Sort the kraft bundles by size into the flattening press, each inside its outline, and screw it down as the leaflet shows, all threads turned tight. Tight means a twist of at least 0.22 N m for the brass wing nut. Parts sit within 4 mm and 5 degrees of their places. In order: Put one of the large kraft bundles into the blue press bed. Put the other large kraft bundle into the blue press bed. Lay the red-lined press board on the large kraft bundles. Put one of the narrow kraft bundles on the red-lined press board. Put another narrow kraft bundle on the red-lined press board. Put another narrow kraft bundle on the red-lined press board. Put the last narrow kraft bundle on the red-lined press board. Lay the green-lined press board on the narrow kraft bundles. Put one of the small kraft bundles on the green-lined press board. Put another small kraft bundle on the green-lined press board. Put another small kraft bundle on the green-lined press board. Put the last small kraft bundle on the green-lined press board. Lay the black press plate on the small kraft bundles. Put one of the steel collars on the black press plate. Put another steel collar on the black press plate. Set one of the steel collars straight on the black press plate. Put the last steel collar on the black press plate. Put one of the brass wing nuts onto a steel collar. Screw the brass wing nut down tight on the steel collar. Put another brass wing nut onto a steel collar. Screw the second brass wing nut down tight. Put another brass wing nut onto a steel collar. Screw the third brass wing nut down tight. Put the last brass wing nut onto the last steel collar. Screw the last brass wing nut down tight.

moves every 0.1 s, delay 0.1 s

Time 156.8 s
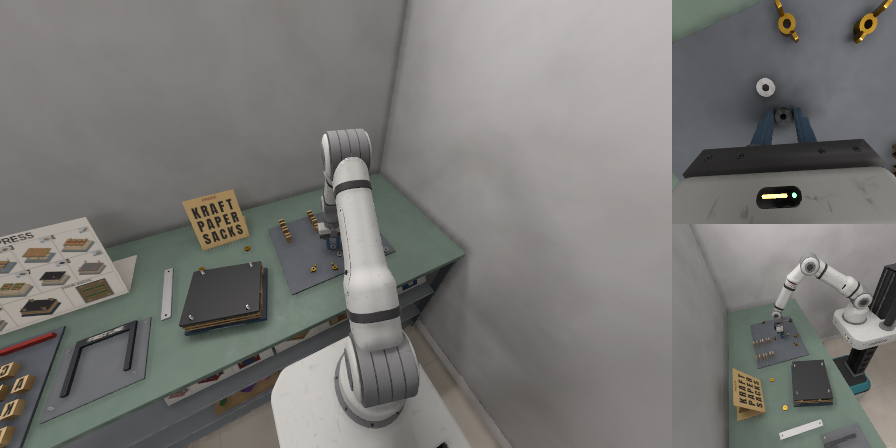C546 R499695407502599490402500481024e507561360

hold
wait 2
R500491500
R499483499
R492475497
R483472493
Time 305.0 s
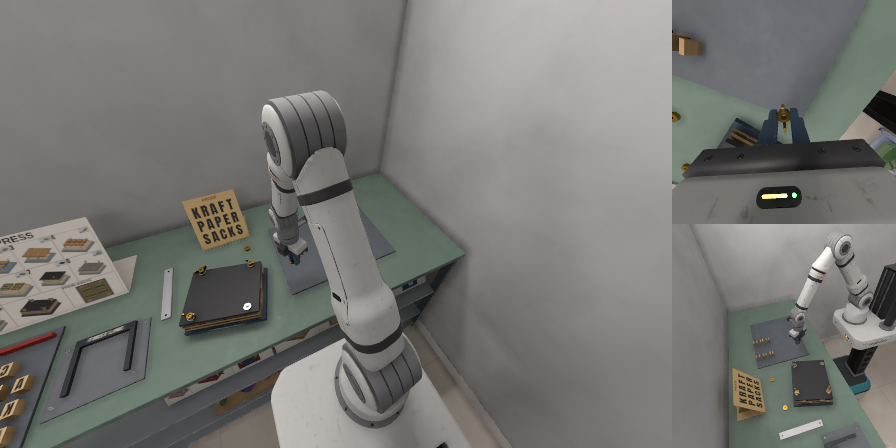C546 R463672370500600500582500443017e491535327

R469494463500480500500
R469494463499480500500
R468493463499479501500
R469493462499479501500
R469494462500479500500
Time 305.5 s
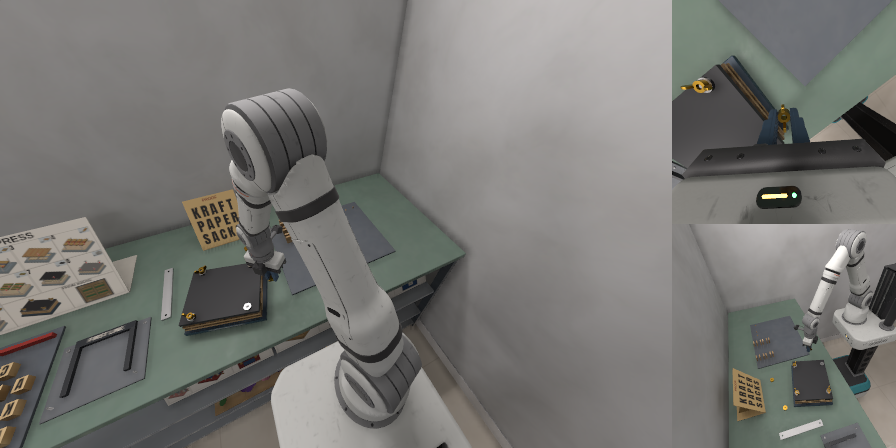C546 R447669351500600500597500475017e484532315

R469494464500480500500
R471495466499481500500
R478497474499485501500
R486500483499489501500
R493501493500494501500
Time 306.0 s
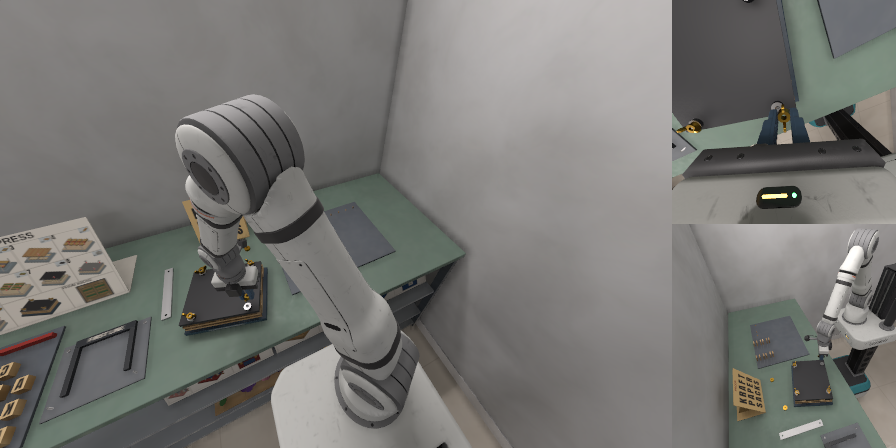C546 R432666333500600500599500510017e478532305

R498501498500498500500
R500500500
hold
hold
R499509500
R499517500
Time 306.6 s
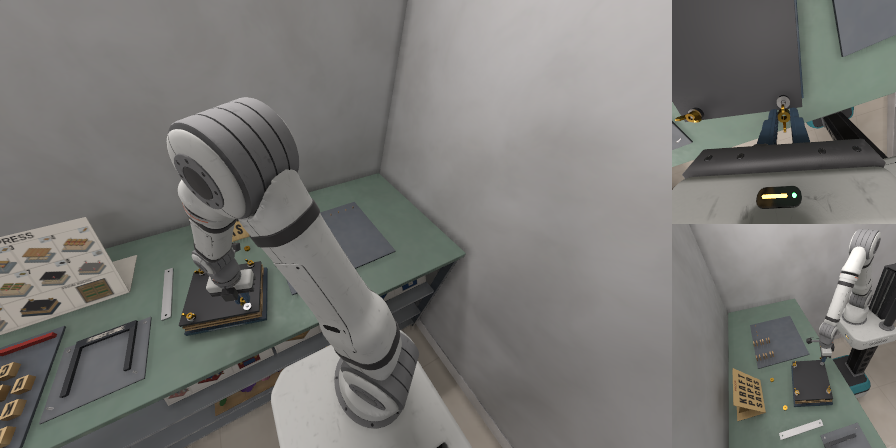C546 R431667332500600500599500514017e477532305

R500521500
R500517501
R501512500
R500508500
hold
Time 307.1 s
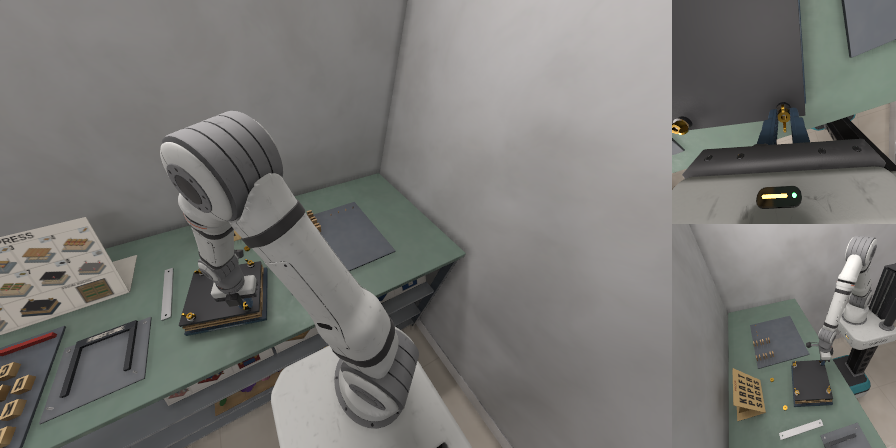C546 R430675332500600500599500514017e472536308

R499503499
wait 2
R499503499500517500500
R499503500500535500500
R499503500500545500500
R499503500500542500500
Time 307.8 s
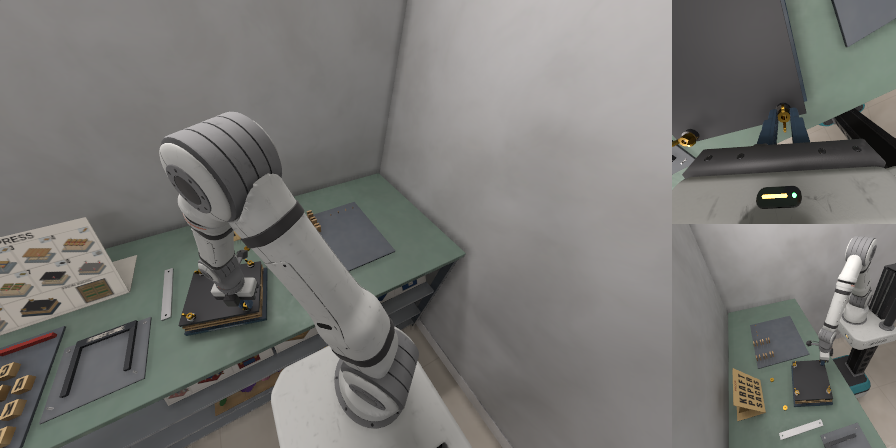C546 R430675332500600500600500492017e471536308

R499501500500528500500
R499499499
R499498499
hold
hold
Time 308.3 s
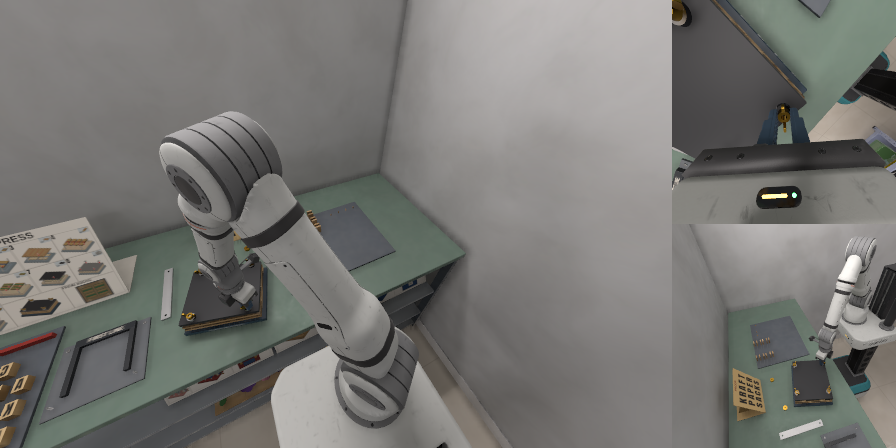C546 R430675332500600500588500453017e472536308

R499499500
R499500500500500500521
hold
hold
R500500499
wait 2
